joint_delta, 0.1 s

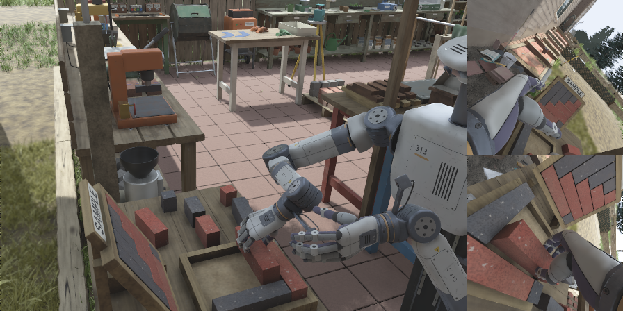R joints 51 40 -60 117 23 -112 55, 509 -238 136, -14 -38 -91, 98 -20 -7, 44, tips 16 21 124, 22 79 126, 4 80 126, -13 73 122, -28 74 109. L joints 34 15 -31 127 11 -67 109, 563 -5 377, 43 -89 -16, -90 -44 4, 96, tips 15 12 123, 21 -106 124, 4 -106 125, -13 -107 122, -28 -104 102. Torso joints 781. Base. Camera 1086 492 887, -49 -74 -45, -84 54 4

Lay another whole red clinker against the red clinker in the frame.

R494493498485503505494485t501540483i498472493m500484495r500500500l500500500 L499501501503500499500500 B500500500
